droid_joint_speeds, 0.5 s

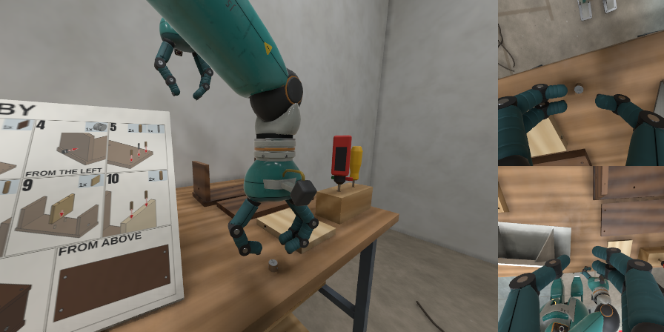R joints 141 53 -95 65 118 -101 132, 578 -160 324, -2 -2 -100, -1 -100 2, 30, tips 0 -24 146, 12 24 147, -12 23 147. L joints 143 -2 -111 73 -52 56 159, 355 -221 37, 0 -1 -100, 32 95 0, 34, tips 0 27 130, 12 -25 131, -12 -25 131. Torso joints 400. Base. Camera 174 -52 207, 82 -56 -14, -57 -83 0

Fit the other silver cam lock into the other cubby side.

[0.00, 0.00, 0.00, 0.00, 0.00, 0.00, 0.00, 0.76, 0.000, 0.000, 0.000, 0.000, 0.000, 0.000, 0.000, 0.000, 0.000, -0.08, -0.06, -0.06, -0.07, -0.03, -0.05, -0.01, 0.81, 0.000, -0.001, 0.001, 0.000, -0.001, 0.000, 0.000, 0.000, 0.000, 0.000, 0.000, 0.000, 0.000]
